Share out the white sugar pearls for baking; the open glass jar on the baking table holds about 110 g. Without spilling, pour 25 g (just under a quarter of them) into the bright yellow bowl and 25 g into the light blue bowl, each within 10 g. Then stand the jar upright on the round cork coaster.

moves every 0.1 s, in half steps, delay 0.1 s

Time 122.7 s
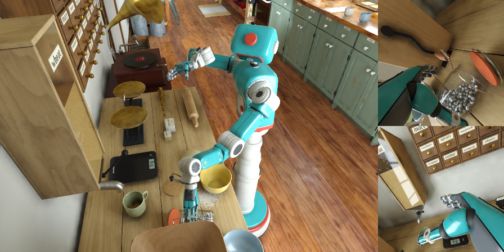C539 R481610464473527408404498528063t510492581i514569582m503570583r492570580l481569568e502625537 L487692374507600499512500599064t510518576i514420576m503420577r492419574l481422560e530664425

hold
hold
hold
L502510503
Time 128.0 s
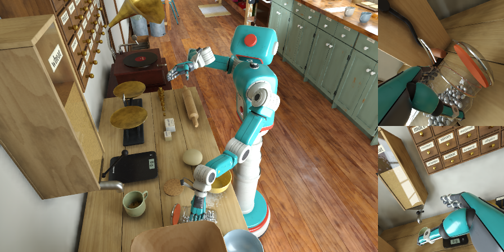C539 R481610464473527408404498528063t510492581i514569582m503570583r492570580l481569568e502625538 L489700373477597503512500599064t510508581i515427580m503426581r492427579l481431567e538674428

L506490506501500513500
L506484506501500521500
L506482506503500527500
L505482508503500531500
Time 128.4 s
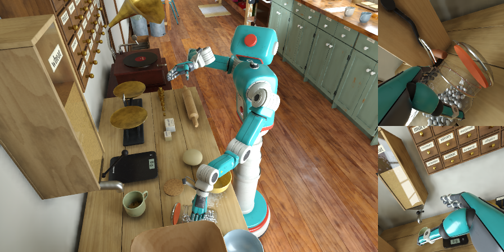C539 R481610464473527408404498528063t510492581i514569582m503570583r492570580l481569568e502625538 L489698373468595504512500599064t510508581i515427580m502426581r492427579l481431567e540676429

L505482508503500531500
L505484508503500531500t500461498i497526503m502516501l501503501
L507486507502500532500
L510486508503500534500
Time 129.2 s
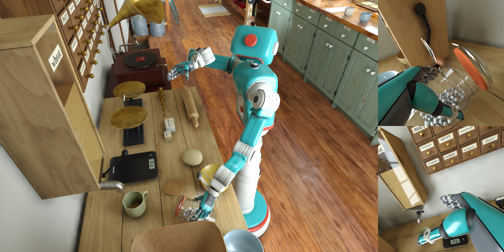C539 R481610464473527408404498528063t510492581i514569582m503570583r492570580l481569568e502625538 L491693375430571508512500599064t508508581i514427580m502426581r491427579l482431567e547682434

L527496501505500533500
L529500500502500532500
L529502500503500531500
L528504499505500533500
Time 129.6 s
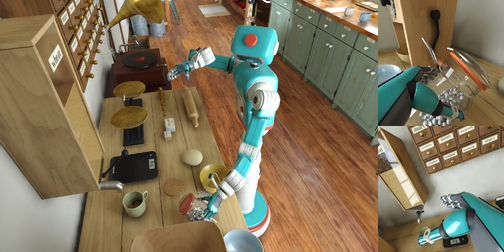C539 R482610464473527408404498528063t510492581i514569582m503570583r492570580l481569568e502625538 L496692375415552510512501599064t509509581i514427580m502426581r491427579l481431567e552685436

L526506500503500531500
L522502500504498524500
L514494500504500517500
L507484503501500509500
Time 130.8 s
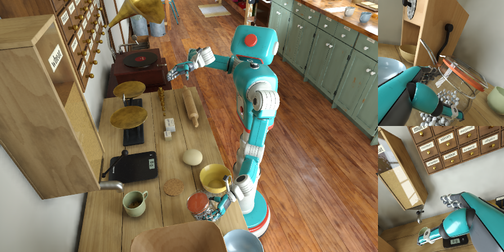C539 R481610464473527408404498528063t510492581i514569582m503570583r492570580l481569568e502625538 L501689374405529511511500599064t508509581i513428580m502427581r492428579l481432567e557687437

hold
hold
Lt502462498i499525503l500503502
hold
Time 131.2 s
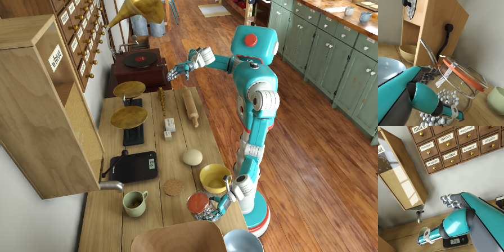C539 R481610464473527408404498528063t510492581i514569582m503570583r492570580l481569568e502625538 L501689374405529511511500599064t508509581i513428580m502427581r492428579l481432567e557687437

hold
Lt503462498r501509502l501505502
hold
hold
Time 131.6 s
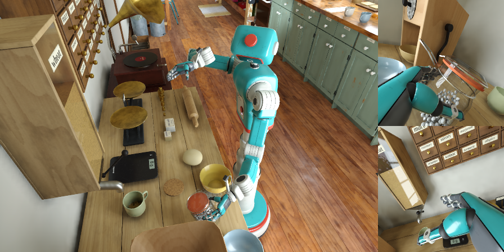C539 R481610464473527408404498528063t510492581i514569582m503570583r492570580l481569568e502625538 L501689374405529511511500599064t509509581i514428580m502427581r491428579l480432568e557687437

Lr502509502l501502501
hold
hold
L502494503
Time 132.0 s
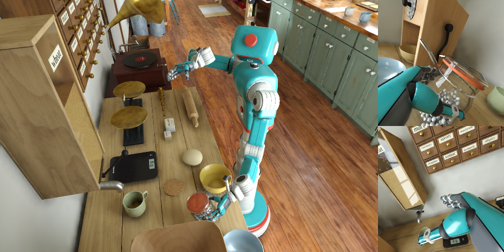C539 R481610464473527408404498528063t510492581i514569582m503570583r492570580l481569568e502625538 L501689374405529511511500599064t510509581i514428580m502427581r491428579l480432568e557687437

L503480505
L502466506
L499450510
R504500502 L496440517500502500500t501462498r502510502l501504502
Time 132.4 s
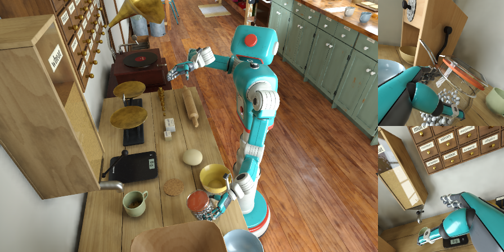C539 R481610464473527408404498528063t510492581i514569582m503570583r492570580l481569568e502625538 L501686375405529511511500599064t510509581i514428580m502427581r491428579l480432568e557687437

R504504500501502497500 L492432529500506500500
R505510497501506494500 L484426539498510501500e501494487
R506518491500508493500 L476428551498516501500e500494486
R507524488501510490500 L469432563500520500500
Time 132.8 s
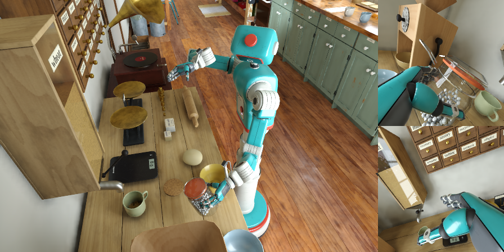C539 R482611464472528408405500530063t510492581i514569582m503570583r492570580l481569568e501625536 L499673380406529515515500599064t510509581i514428580m502427581r491428579l480432568e556686437

R507528486502512489500 L465440571500524500500
R509530485501512487500 L461448575499526498500
R510534482502514484500 L460454578499528498500
R509538480504516483500e500500464 L458458579498528501500
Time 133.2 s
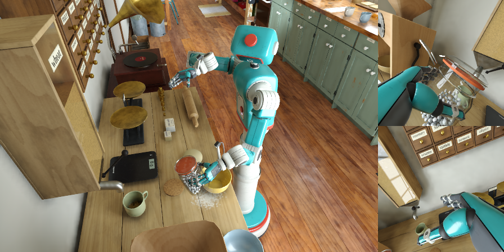C539 R483617460467532411407507537063t510492581i514569582m503570583r492570580l481569568e501625531 L492661394409530530531500595064t510509581i514428580m502427581r491428579l480432568e553685435

R505538478504516483500e504488466 L458458579498528501500t500462498i499524503m502516501l502504502
R499536477502516484500e505488468 L458458582500526500500
R495534477502516484500e506492465 L460460581500524500500
R490530478502516484500e506498465 L459460577500520500500e470482493
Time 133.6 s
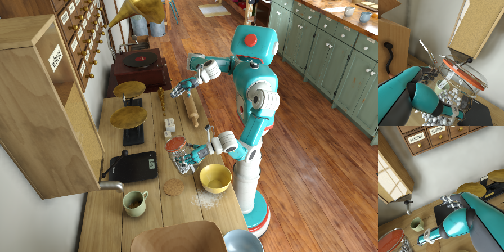C539 R483625455461538416414517548063t510492581i514569582m503570583r492570580l481569568e501624524 L483653411417531546549500587064t509509581i514428580m502427581r492428579l481432568e546683436

R486526478502514484500 L465462571500516500500t500462498l501505502e473482491
R483522480503514486500 L469468563498510501500e469484501
R483516485501512487500 L474472555498506501500e472484504
R485512488501510490500 L478476547500504500500e479484497
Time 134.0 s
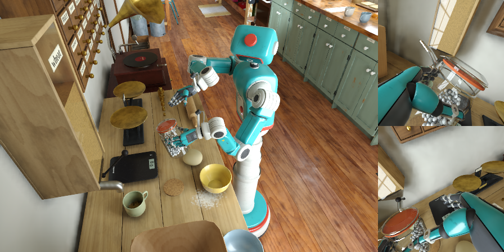C539 R479632450457544421422526557063t510492581i514569582m503570583r492570580l481569568e503624516 L475646426423531556559500581064t509509581i514428580m502427581r492428579l481433568e540679436

R486510490502508492500 L483480537e482486498
R489508490502506492500e506498484 L490484528
R491504494501506494500e507492488 L495490518r501510502l502503502
R494502499501504497500e505492490
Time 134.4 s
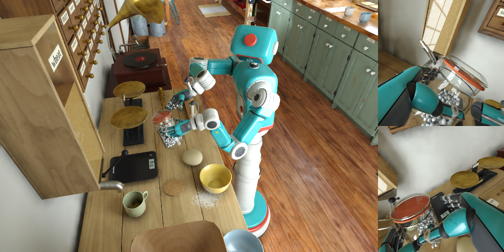C539 R476634447455548424428530562063t510492581i514569582m503570583r492570580l481569568e504624512 L470642434424531557560500580064t509509581i514428580m502427581r492428579l481433568e536677436

R498500501499502498500e503496493 Ll502505502
Re501500497 Ll501508504
hold
L504496502l501506502
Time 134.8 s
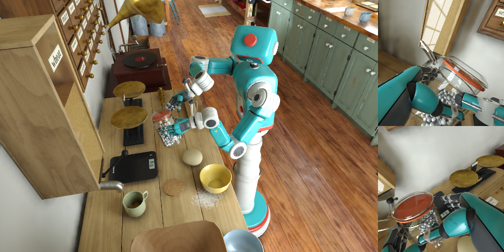C539 R474635446454548425430532564063t510492581i514569582m503570583r492570580l481569568e505623511 L470642434424531557560500580064t509509581i514428580m502427581r491428579l481432568e536677437

hold
Lt502462498i500520502m501514501r501512502l502502501
Lt506454493i500524499m500522500r501513502l500503501
R503498505 L501500502t507467476i501531488m499527495r500504500
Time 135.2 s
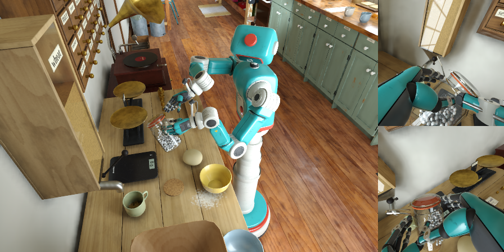C539 R474635446454548425430532564063t510492581i514569582m503570583r492570580l481569568e505623511 L470642434424531557560500580027t508480582i512447583m504440582r492437581l482439571e536677437

R503498505 Lt500510503i501505500m499505501r499499499
Lt499510507i501502501m499503501r499500499l500506500
Lt499511507m500501502r500502499
Lt500502502i500504500m500504500r500503499l500505500
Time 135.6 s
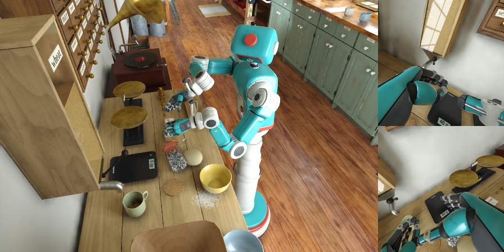C539 R475635447454548425430532564063t510492581i514569582m503570583r492570580l481569568e504623511 L470642434424531557560500580004t510471580i514459582m503454582r492441581l482443572e536677436

Lt500497500i500505500m500505500r500504500l500505500
Li500505500m500505500r500505500l500505500
Li500505500r500505500l500505500
Lm500505500r500505500l500505500
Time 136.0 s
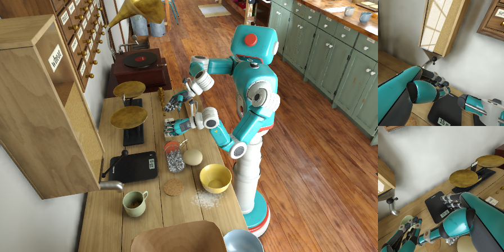C539 R475635447454548425430532564063t510492581i514569582m503570583r492570580l481569568e504623511 L470642434424531557560500580000t510471582i514464583m503460583r492446580l482450572e536677436

Li500504499m500505500r500505500l500505500
R503498508 Lt501503500i500498500m500495500r500509500
R502496525 Lt501520500i501480500m500485500r500495500l500490500
R500494545 L502500503t501531499i501473500m500474500r500482500l499481498
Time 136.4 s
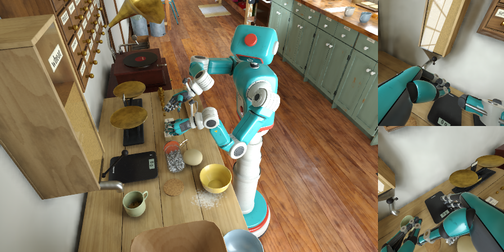C539 R475635447454548425430532564063t510492581i514569582m503570583r492570580l481569568e504623512 L470642434424531557560500580000t509472582i514466583m503464583r492453580l482456572e536677436

R501490564 L503506508493504497500t500536497i500464496m500466497r500468495l498474493
R498490575 L503514512487508492500t499530493i499473493m500471494r500477495l500477489
R500488581 L503520515480510487500t498518493i499482492r500487496
R500488581 L502526518476512485500m500491496r500493497
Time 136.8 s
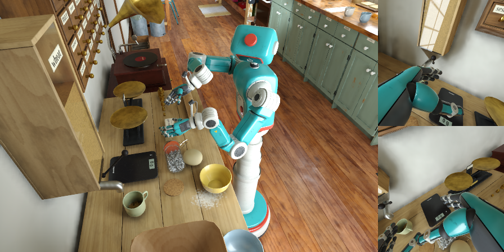C539 R474633458454548425430532564063t510492581i514569582m503570583r492570580l481569568e502622523 L470644435426535558562502578064t510509581i515429581m503429581r492426578l480429566e536677436

R499488579 L502530518475516483500t501503498l500498498
R500490577 L503532519472518482500l500499499
R500492567 L503534519472516482500r500499499
R500492555 L501534521472516482500
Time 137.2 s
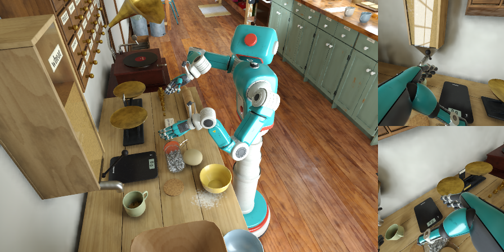C539 R474631475454548425429532563063t510492581i514569582m503570583r492570580l481569568e502623538 L471651439438554557571508570064t510517576i514421576m502420577r492420575l481423562e538676433

R501494542 L501534521472516482500
R501494531 L503534519471516481500
R503496515 L502534518471516481500
R503498505 L502534518472518482500
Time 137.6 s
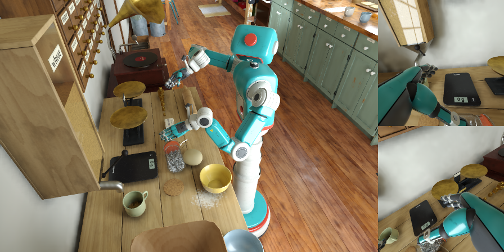C539 R474630484454548425430532563063t510492581i514569582m503570583r492570580l481569568e504624547 L471659443452572550580512559064t510518576i514421576m502420577r492419574l481423561e538675431

L502536518472518482500
L502536518472516482500
L502536518472516482500
L502536518471516481500
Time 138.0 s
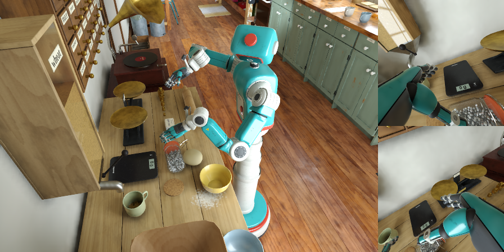C539 R474630485454548425430532564063t510492581i514569582m503570583r492570580l481569568e504624548 L471667446468587538588512546064t510518576i514421576m502420577r492419574l481423561e537674429

L502536518471516481500
L502536518472516482500
L502536518474516481500
L501534516475516483500
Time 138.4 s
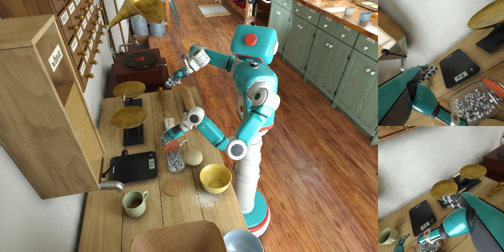C539 R474630485454548425430532564063t510492581i514569582m503570583r492570580l481569568e504624548 L472675449484596521594508533064t510518576i514420576m502420577r492419574l481423561e535673430

L503530515477514486500
L501526513480512487500
L502520511484510489500
L503516508488506493500
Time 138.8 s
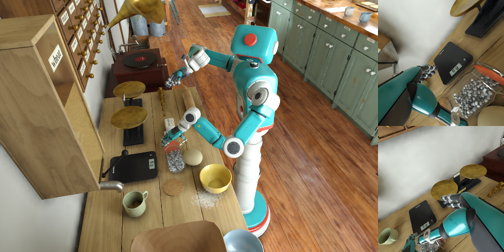C539 R474630485454548425430532564063t510492581i514569582m503570583r492570580l481569568e504624548 L472682452496600505597502522064t510518576i514420576m502420577r492419574l481423561e533672431

hold
L503500501499502498500
L503498501
L503498501500500500500
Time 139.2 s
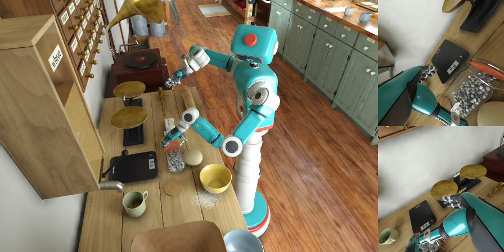C539 R474630485454548425430532564063t510492581i514569582m503570583r492570580l481569568e504624548 L472684452500600500598500519064t510518576i514420576m502420577r492419574l481423561e532672432

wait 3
R502500499 L502500499
hold
hold
R503498501 L503500501i500499500m500502501r500502501l500501500
L502510503497498499500t500497501i499500500
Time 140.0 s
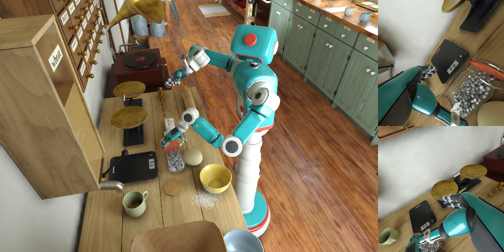C539 R473630484454548425430532564063t510492581i514569582m503570583r492570580l481569568e504624547 L472684452500600500598500519064t510518576i514420576m502420577r492419574l481423561e532672432

L501524509494496499500t500489505i500504502m500504501
L501534513493496500500t500496502i500502501m500501500
L501540513492496498500t500491504i500505503m500503501
L502540511493498500500t500505498i500499500m500498500
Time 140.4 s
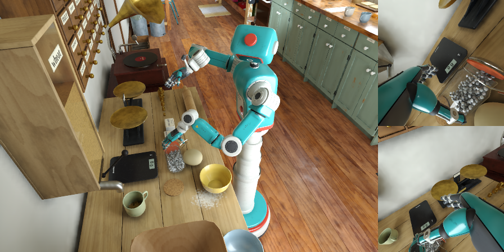C539 R473630484454548425430532564063t510492581i514569582m503570583r492570580l481569568e504624547 L471689453501600497598500521064t510511579i514423577m502423578r492421575l482425563e533673434

L502538506496498500500t500506497l500498498
L504536502i500498499
L503532501
L503528501
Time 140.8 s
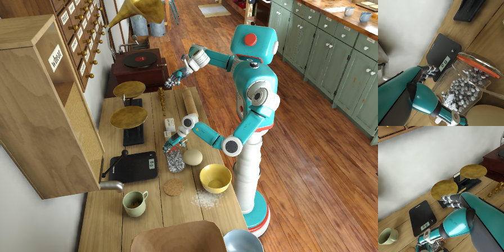C539 R473630484454548425430532564063t510492581i514569582m503570583r492570580l481569568e504624547 L471697455501600493597501523064t510515577i514422577m502421578r492421575l482425563e535675436

L503522501
L503518501
L503516501
L503512501
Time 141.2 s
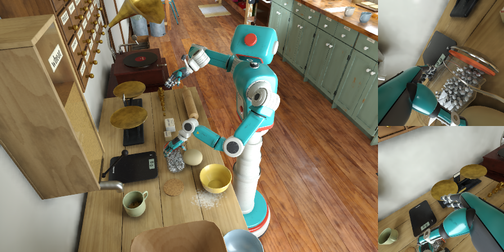C539 R473630484454548425430532564063t510492581i514569582m503570583r492570580l481569568e504624547 L471703455501600493597501523064t510516577i514421577m502421578r492421575l482425563e536677436

L503508501m500501500
L503504501i500502501
hold
hold
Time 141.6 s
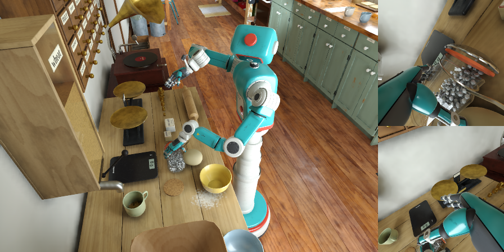C539 R473630484454548425430532564063t510492581i514569582m503570583r492570580l481569568e504624547 L471705455501600493597501523064t510516577i514421576m502421578r492421575l482424562e537677437

Li500502501
hold
Lt500495503i501500500m500505503r500505503l500510507
L502498499i500499500
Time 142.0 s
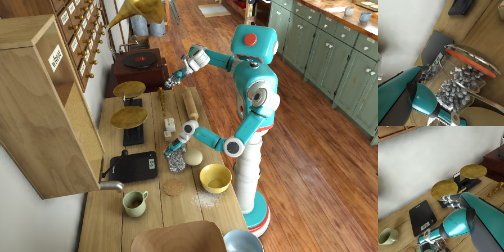C539 R473630484454548425430532564063t510492581i514569582m503570583r492570580l481569568e504624547 L471705455501600493597501523064t510516577i514422577m502422578r492421575l482424562e537677437

Lm500503502
Lm500499499r500505503l500501501
Li500502501m500499500
Lt500498500i500505502m500502500
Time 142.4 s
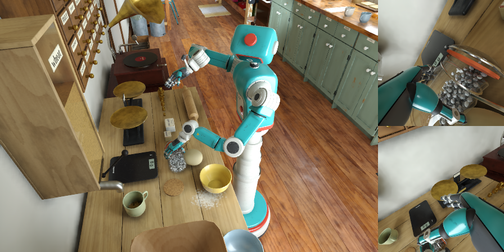C539 R473630485454548425430532564063t510492581i514569582m503570583r492570580l481569568e504624547 L471705455501600493597501522064t510512579i514421577m502424579r492427579l482431567e536677437

Lt500494501i500506502m500504501l500501501
Li500505502r500503501
Lt500491502i500505502m500504502
L500500500m500504502r500504501
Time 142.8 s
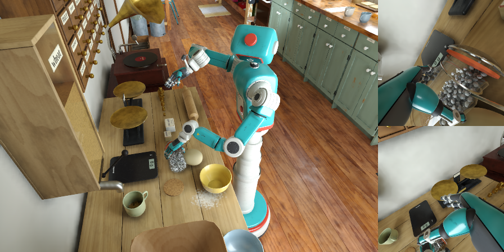C539 R473630484454548425430532564063t510492581i514569582m503570583r492570580l481569568e504624547 L471705455501600493597501522064t510511579i514426579m502426580r491427579l482431567e536677437

hold
hold
Lt499492502r501503501
hold
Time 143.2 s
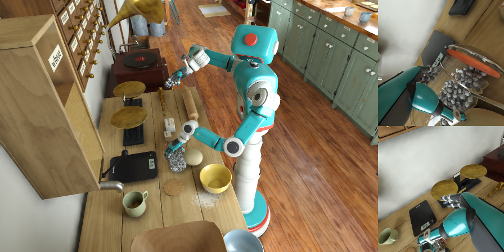C539 R473630484454548425430532564063t510492581i514569582m503570583r492570580l481569568e504624547 L471705455501600493597501522064t511510579i514427579m502426581r491428579l482431567e536677437

Lt498492502
hold
hold
hold
